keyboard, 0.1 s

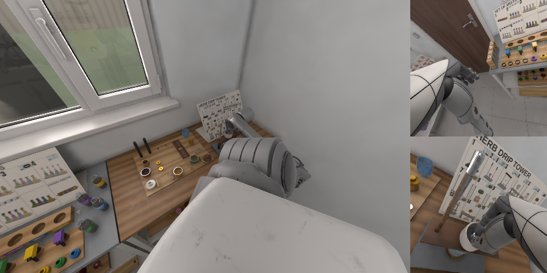R 163 630 694, 0 100 -1, -31 1 95, 1, tips 16 37 134, 17 60 136, 7 49 68, -11 46 61. L -572 402 -387, 0 100 0, 91 0 -41, 104, tips 9 10 133, 25 -112 135, 6 -113 135, -11 -113 131. Base. Head -66 44. Camera 775, 0 70 72, 100 0 0

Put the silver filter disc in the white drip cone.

R> thumb 0 -2 0 index 0 2 0
